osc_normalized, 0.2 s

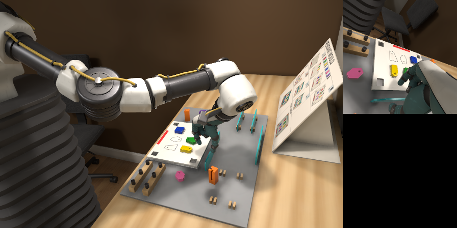R 331 -570 85, 1 0 -100, 15 99 0, 24, tips 15 19 124, 15 74 125, 6 43 74, -10 40 66, -21 39 59. Base. Camera -175 -955 559, 61 62 -49, 67 -74 -10

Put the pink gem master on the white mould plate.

[-0.263, 0.077, -0.002, -0.008, -0.009, 0.440, 0.48, 0.000, 0.000, 0.000, 0.000, 0.000, 0.000, 0.000, 0.000, 0.000, 0.000, 0.000, 0.000, 0.000, 0.000, 0.000, 0.000, 0.000, 0.000]
